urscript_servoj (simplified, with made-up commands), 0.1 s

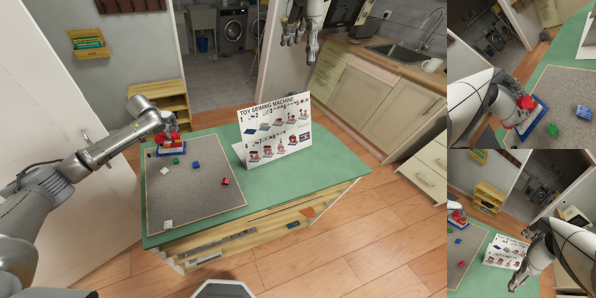R joints 89 59 -39 100 -103 100 -133, 585 -144 590, 0 0 -100, 99 16 0, 104, tips 9 -10 133, 25 112 135, 6 113 135, -11 113 131. L joints 41 46 -42 94 40 -65 36, 734 273 173, -2 -1 -100, -98 18 2, 26, tips 15 -29 134, 26 -70 135, 7 -71 135, -11 -47 60. Torso joints 888. Base. Camera 136 4 735, 67 3 -74, 4 -100 0
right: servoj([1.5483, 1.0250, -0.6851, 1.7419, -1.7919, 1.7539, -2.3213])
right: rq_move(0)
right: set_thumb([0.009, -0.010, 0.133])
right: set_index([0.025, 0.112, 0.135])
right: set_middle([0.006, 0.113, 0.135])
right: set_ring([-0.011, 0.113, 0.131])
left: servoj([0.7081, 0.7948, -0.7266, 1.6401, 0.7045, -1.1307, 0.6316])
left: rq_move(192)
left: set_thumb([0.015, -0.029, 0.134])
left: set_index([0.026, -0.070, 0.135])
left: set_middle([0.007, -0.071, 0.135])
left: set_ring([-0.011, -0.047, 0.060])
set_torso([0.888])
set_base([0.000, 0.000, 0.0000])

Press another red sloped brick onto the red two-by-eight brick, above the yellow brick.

right: servoj([1.5479, 1.0254, -0.6844, 1.7422, -1.7910, 1.7537, -2.3210])
right: set_middle([0.007, 0.113, 0.135])
left: servoj([0.7656, 0.6856, -0.7349, 1.4960, 0.5382, -1.2143, 0.8351])
left: rq_move(229)
left: set_thumb([0.018, -0.059, 0.123])
left: set_index([0.024, -0.055, 0.130])
left: set_middle([0.006, -0.056, 0.130])
set_base([0.000, 0.000, 0.0002])
